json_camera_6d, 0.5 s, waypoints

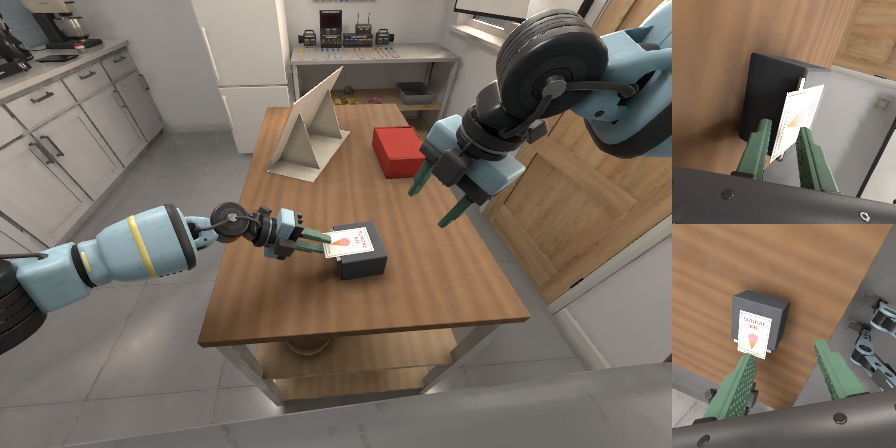R 153 -32 397, -17 54 83, 57 74 -36, 60. L -32 47 581, 85 23 47, 49 -67 -56, 27. Base. Head -7 46. Camera 534, 0 -69 -72
{"right": {"position": [0.153, -0.032, 0.397], "rotation": [0.805, -0.406, 0.432, 0.567, 0.741, -0.361], "gripper": 0.060}, "left": {"position": [-0.032, 0.047, 0.581], "rotation": [-0.190, -0.704, 0.684, 0.489, -0.672, -0.556], "gripper": 0.027}, "base": [0.000, 0.000, 0.000], "head": [-0.115, 0.804]}

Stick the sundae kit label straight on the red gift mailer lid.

{"right": {"position": [0.153, -0.032, 0.397], "rotation": [0.805, -0.406, 0.432, 0.567, 0.741, -0.360], "gripper": 0.060}, "left": {"position": [-0.031, 0.046, 0.581], "rotation": [-0.192, -0.704, 0.684, 0.489, -0.673, -0.555], "gripper": 0.000}, "base": [0.000, 0.000, 0.000], "head": [-0.115, 0.803]}
